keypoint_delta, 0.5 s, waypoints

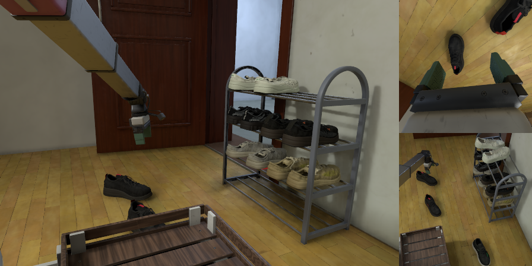R -242 309 1208, 11 99 5, -9 6 -99, 94. Camera 640, 0 23 97, 100 -1 0

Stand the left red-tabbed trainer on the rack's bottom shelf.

R382617593522496498494501503
